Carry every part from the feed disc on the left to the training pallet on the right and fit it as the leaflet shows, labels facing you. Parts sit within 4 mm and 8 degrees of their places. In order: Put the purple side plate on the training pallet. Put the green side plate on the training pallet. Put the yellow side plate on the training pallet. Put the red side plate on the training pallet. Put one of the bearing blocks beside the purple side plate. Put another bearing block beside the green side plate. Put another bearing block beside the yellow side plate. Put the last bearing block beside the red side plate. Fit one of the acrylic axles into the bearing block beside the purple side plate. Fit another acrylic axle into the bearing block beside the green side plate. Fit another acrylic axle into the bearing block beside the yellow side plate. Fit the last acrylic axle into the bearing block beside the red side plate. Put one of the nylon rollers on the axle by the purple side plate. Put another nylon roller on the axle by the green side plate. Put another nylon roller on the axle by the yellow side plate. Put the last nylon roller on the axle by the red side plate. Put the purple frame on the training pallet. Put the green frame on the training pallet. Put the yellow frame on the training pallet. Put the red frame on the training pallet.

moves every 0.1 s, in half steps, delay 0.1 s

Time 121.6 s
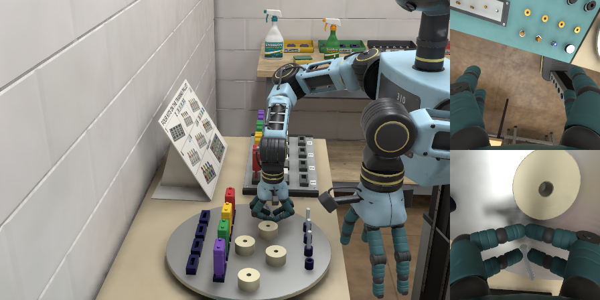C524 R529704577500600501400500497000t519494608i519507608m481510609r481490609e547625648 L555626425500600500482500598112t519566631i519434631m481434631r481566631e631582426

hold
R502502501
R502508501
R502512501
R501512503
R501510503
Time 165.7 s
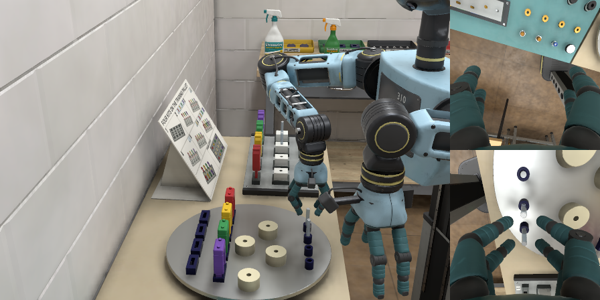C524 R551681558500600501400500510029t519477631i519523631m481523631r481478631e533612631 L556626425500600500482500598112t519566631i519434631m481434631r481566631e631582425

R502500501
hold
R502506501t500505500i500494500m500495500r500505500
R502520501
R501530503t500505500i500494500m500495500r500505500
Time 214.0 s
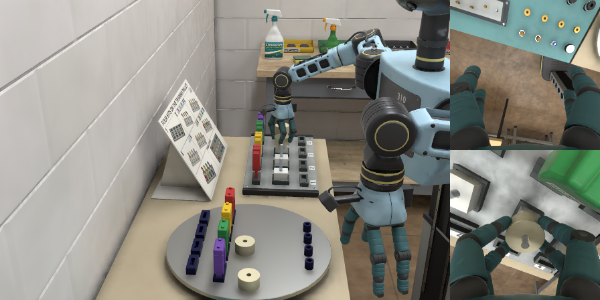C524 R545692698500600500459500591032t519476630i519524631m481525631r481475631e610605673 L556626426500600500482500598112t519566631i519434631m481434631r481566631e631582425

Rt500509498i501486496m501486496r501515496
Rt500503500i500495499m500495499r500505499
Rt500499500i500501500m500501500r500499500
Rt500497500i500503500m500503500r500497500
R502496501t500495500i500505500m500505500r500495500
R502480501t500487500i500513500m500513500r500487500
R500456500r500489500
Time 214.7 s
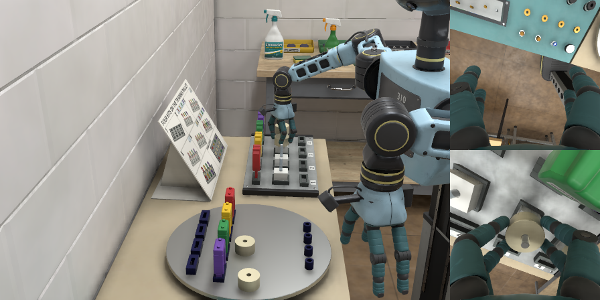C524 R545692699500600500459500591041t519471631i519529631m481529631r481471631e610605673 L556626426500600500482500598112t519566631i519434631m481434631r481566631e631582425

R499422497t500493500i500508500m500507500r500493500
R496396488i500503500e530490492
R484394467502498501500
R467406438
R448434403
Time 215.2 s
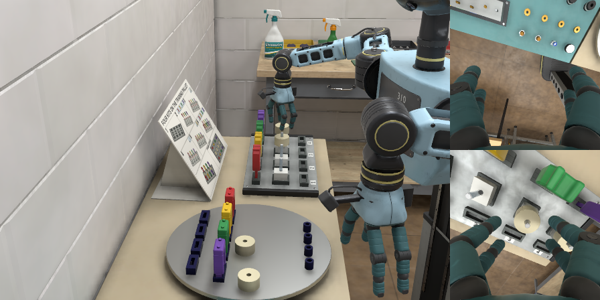C524 R544675695499600501458499591060t519462631i519538631m481538631r481462631e614603672 L556626426500600500482500598112t519566631i519434631m481434631r481566631e631582425

R434460377502496501500
R427482360
R428496351502494501500e437510515
R431502346502496501500
R434502345502496501500
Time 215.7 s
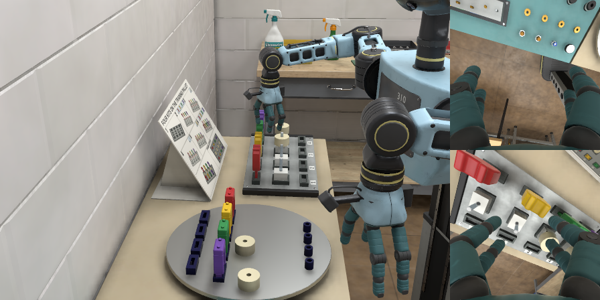C524 R530668669499600503456497590060t519462631i519538631m481538631r481462631e608602673 L555626426500600500482500598112t519566631i519434631m481434631r481566631e631582425

R438504343502496501500
R442504341501494503500
R446504339501494503500
R451504338501494503500
R457504337501496503500
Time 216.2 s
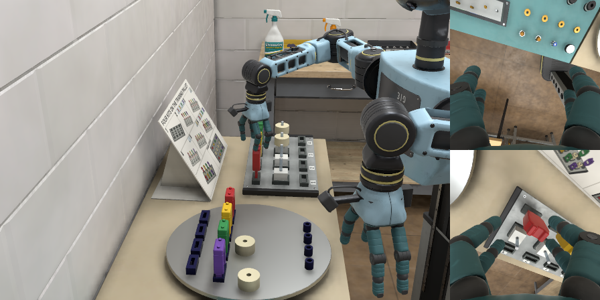C524 R517669636498600505453494588060t519462631i519538631m481538631r481462631e586604673 L555626426500600500482500598112t519566631i519434631m481434631r481566631e631582425

R460504336501496503500
R464504334501496503500e363512437
R468504335503494502500e365508421
R474504334
R476504333502494504500
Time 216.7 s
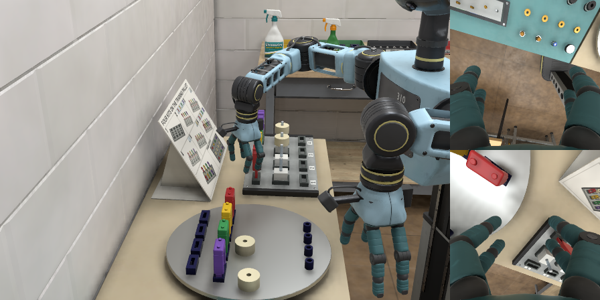C524 R510670601497600507450492586060t519462631i519538631m481538631r481462631e558607662 L555626426500600500482500598112t519566631i519434631m481434631r481566631e631582425

R482504332
R485504332501496503500e404512371
R489504332501496503500e417506363
R495504331501494503500
R499504332502494504500
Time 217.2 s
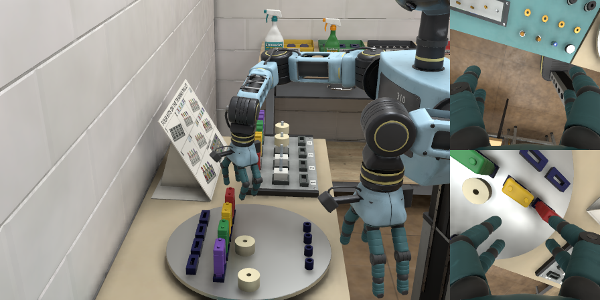C524 R506671566495599509448490585060t519462631i519538631m481538631r481462631e535609636 L555626425500600500482500598112t519566631i519434631m481434631r481566631e631582425

R504502333
R508504333501496503500e479506337
R511504335499496504500e495502338
R514510349499494504500
R514522367
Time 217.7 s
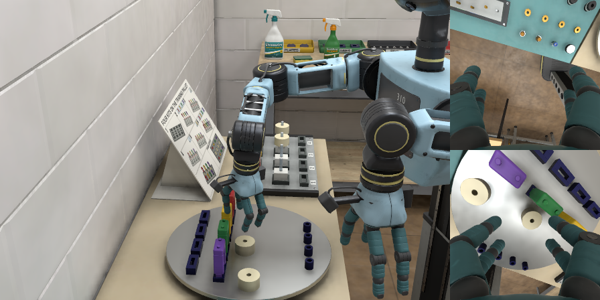C524 R508672531494599512445487583060t519462631i519538631m481538631r481462631e528611602 L555626425500600500482500598112t519566631i519434631m481434631r481566631e631582425

R514552395501496503500
R512582423
R509590448
R507580466498498503500
R502552482
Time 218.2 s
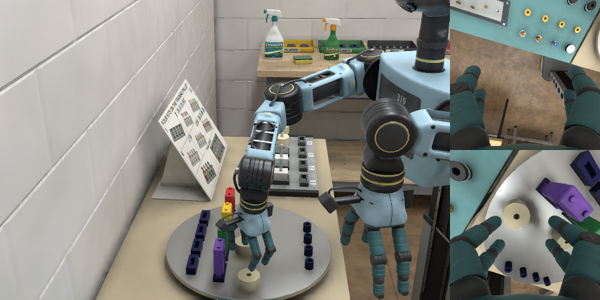C524 R510685511493599513444486582060t519462631i519538631m481538631r481462631e535617578 L555626425500600500482500598112t519566631i519434631m481434631r481566631e631582425

hold
hold
hold
hold
hold
hold
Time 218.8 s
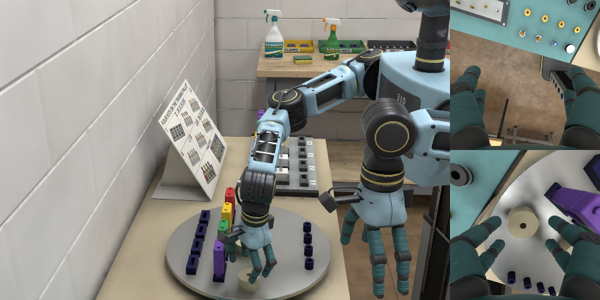C524 R510690509492599512444486581060t519462631i519538631m481538631r481462631e537620575 L555626425500600501482500598112t519566631i519434631m481434631r481566631e631582425

hold
R501498506
hold
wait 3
R503514502t500505500i500495500m500495500r500505500
R502530501
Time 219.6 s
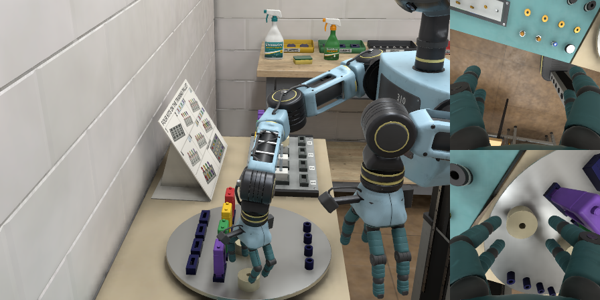C524 R510690510492599512444486581060t519462631i519538631m481538631r481462631e537620575 L555626425500600501482500598112t519566631i519434631m481434631r481566631e631582425

R502540501t500505500i500495500m500495500r500505500
R503538502t500505500i500495500m500495500r500505500e512514486
R503530502t500505500i500495500m500495500r500505500e510508490
R503522502t500505500i500495500m500495500r500505500
Rt500505500i500495500m500494500r500505500
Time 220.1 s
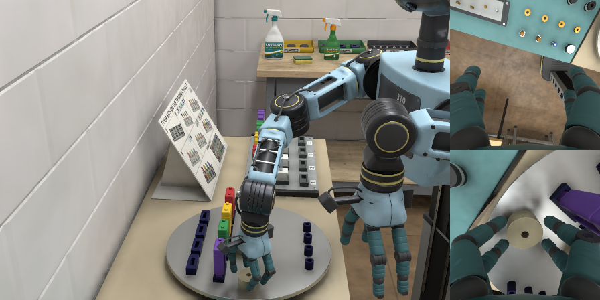C524 R510697509492599512444486581046t519470631i519532631m481531632r481469631e539623573 L555626425500600500482500598112t519566631i519434631m481434631r481566631e631582425

Rt500505500i500495500m500494500r500505500
R501500503t500505500i500495500m500494500r500505500
Rt499500500i500498500m500499500r500499500
Rt500504499i500492498m500491498r500507499
Rt500510497i500485496m500484495r500515496
R503484502t500514495i500480493m500478492r500521493
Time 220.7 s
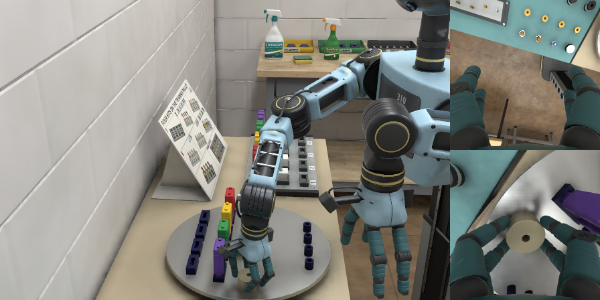C524 R510699509492599512444486581036t519474631i519527631m481527632r481473631e539624573 L556626425500600500482500598112t519566631i519434631m481434631r481566631e631582425

R502458504t500513496i500481494m500479493
R501426513
R497398532
R496388558
R495394589500498500500e459444598
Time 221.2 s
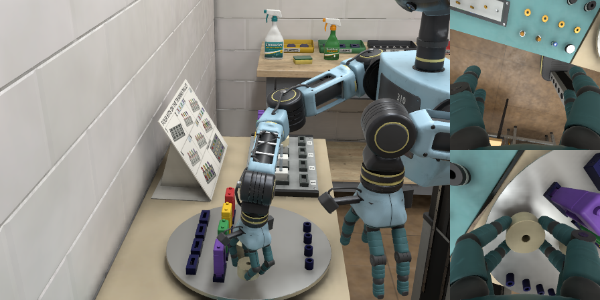C524 R510689511492599511444486581032t519476630i519525631m481525631r481475631e536619577 L555626425500600501482499598112t519566631i519434631m481434631r481566631e631582425

R493416616
R493444641501498498500
R496468657
R500482665502498497500e505484654
R505486669e521484656
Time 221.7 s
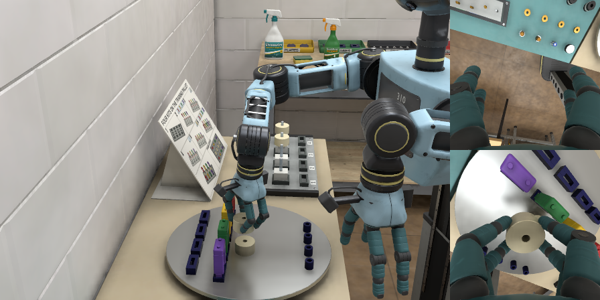C524 R508673534491599510443486581032t519476630i519525631m481525631r481475631e528611604 L555626425500600501482499598112t519566631i519434631m481434631r481566631e632582425

R510488669501498498500e537484654
R515488668e552486650
R520490669503498499500e567488643
R524488667504498498500e581490636
R528488667502498497500e597490630
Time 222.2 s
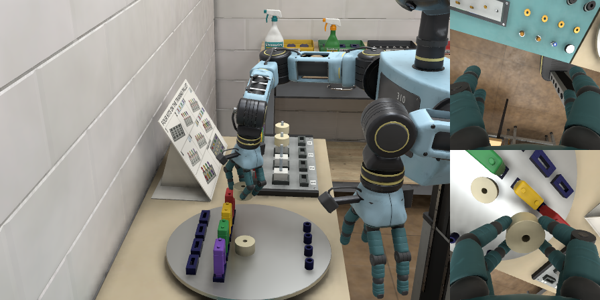C524 R508671569490599510441486580032t519476630i519525631m481525631r481475631e536608637 L555626425500600501482499598112t519566631i519434631m481434631r481566631e632582425

R534488666502498497500e610486619
R539490665
R544490662501498498500
R549490662
R554488661501498498500
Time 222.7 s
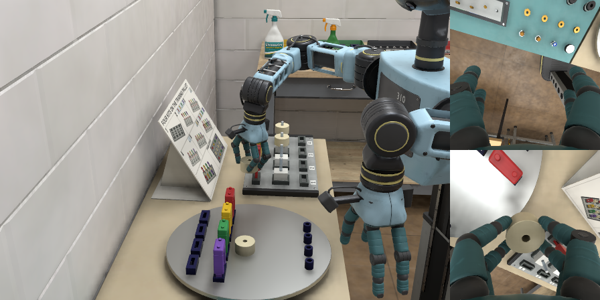C524 R514668603491599510440486579032t519476630i519525631m481525631r481475631e559606663 L555626426500600501482499598112t519566631i519434631m481434631r481566631e631582425

R558488659
R563488655503498499500
R569490654503498499500e660496515
R571498651e651498500
R573514645501498498500e639500489
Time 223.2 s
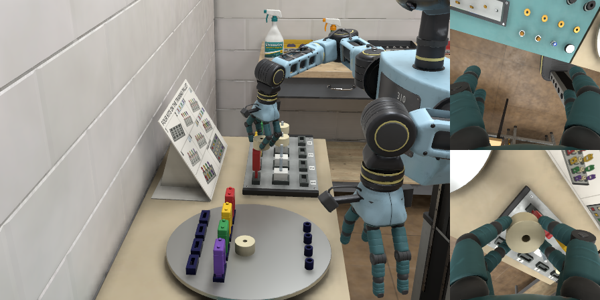C524 R525666637491599510438486578032t519476630i519525631m481525631r481475631e593604674 L556626426500600501482500598112t519566631i519434631m481434631r481566631e631582425

R573536638e618496480
R571556629503498499500e596494477
R567564611503498499500e574494478
R555558586
R538542558
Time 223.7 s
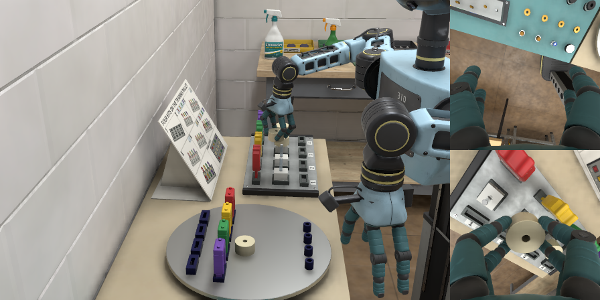C524 R538674665491599510437486577032t519476630i519525631m481525631r481475631e617603671 L556626426500600500482500598112t519566631i519434631m481434631r481566631e631582425

R521522529
R509508511
hold
hold
hold
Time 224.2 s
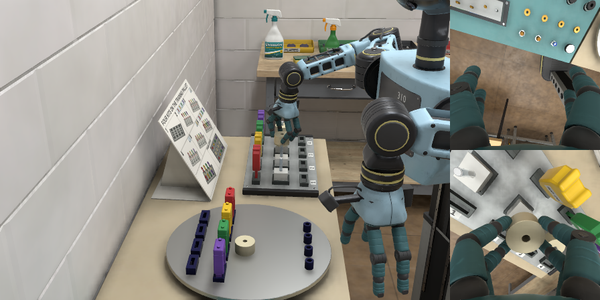C524 R543679672491599511437486576032t519476630i519525631m481525631r481475631e621603669 L556626426500600500482500598112t519566631i519434631m481434631r481566631e631582425

hold
hold
R501498498
hold
hold
R501500498
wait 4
R502504501498500499500
R500506500497500498500
R500510500
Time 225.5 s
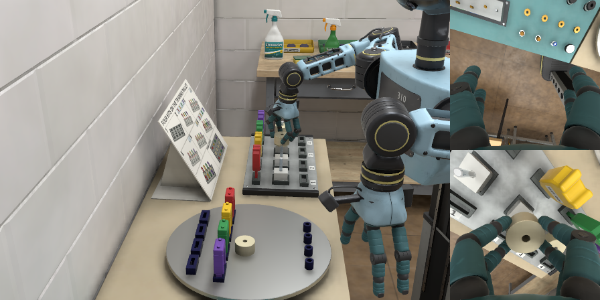C524 R543680672491599510437486576032t519476630i519525631m481525631r481475631e621603669 L556626426500600500482500598112t519566631i519434631m481434631r481566631e631582425

R501512498
R503512499
R503512499
R503512499
R503512499
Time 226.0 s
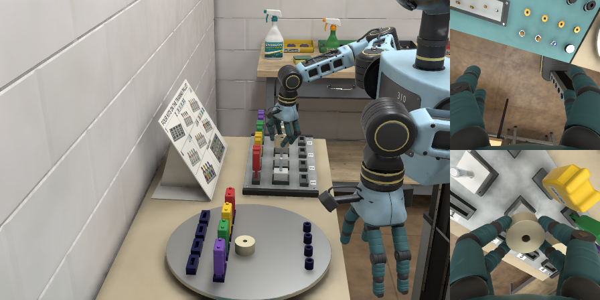C524 R543682672492599509437488577032t519476630i519525631m481525631r481475631e619603670 L556626426500600500482500598112t519566631i519434631m481434631r481566631e631582425

R502512501
R502512501
R500512500
R501512498
R501512498
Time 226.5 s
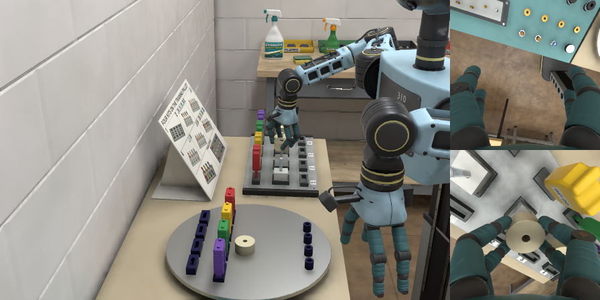C524 R543685672492599509437488577032t519476630i519525631m481525631r481475631e618603670 L556626426500600500482500598112t519566631i519434631m481434631r481566631e631582425

R503512499
R502512501i501482494m501481494r501520493
R502512501
R502512501
R503512499
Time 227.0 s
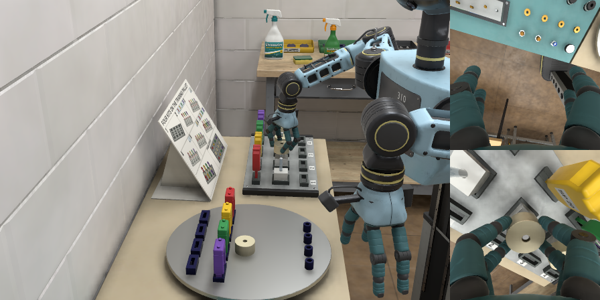C524 R543688672492599509437488577032t519476630i519525631m481525631r481475631e617603671 L556626426500600500482500598112t519566631i519434631m481434631r481566631e631582425

R501512498
R501512498e496508502
R500512500
R502512501
R503512499
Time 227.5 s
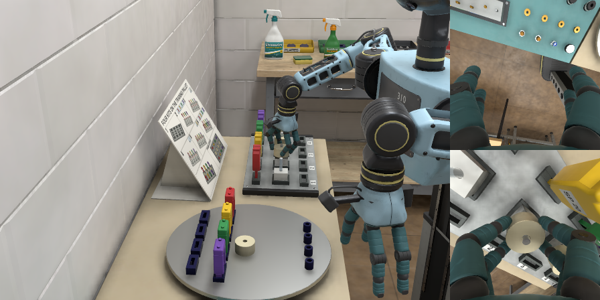C524 R543691672492599509437488577032t519476630i519525631m481525631r481475631e616604671 L556626426500600500482500598112t519566631i519434631m481434631r481566631e631582425

R503510499
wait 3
Rt499506499i500490498m500490498r500510498
Rt500499500i500499500m500499500r500499500
Rt500498500i500502500m500502500r500498500
R502496501t500496500i500504500m500504500r500496500
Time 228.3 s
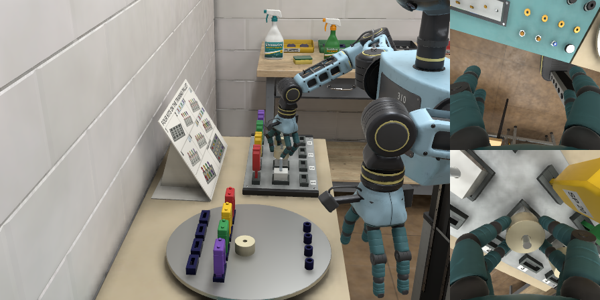C524 R543692672492599510437488577035t519474631i519526631m481526631r481473631e616604671 L556626426500600500482500598112t519566631i519434631m481434631r481566631e631582425

R502480501t500490500i500510500m500511500r500490500
R500456500t500486500i500513500m500513500r500488500
R499422497t500491500i500509500m500509500r500492500
R495394494500496500500m500504500e530496489
R479392481500488500500i500501500
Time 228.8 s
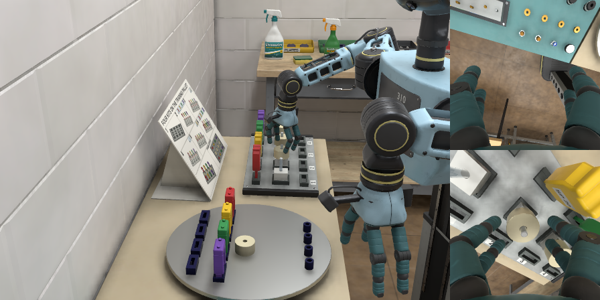C524 R543684672492599509437488577060t519461631i519538631m481538631r481462631e618603670 L555626426500600500482500598112t519566631i519434631m481434631r481566631e631582425

R458408462500476500500
R432442433500456500500
R412472405500440500500
R410496380500428500500
R420506362500420500500
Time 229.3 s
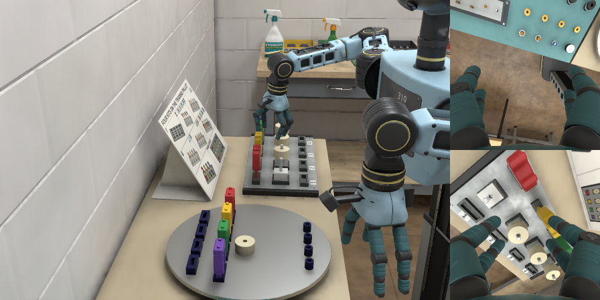C524 R531670659490599507419487557060t519461631i519538631m481538631r481462631e612603672 L556626426500600500482500598112t519566631i519434631m481434631r481566631e631582425

R438512350500416500500
R455516343499416502500
R470522339499416502500
R481528337499416502500
R491532336497418501500
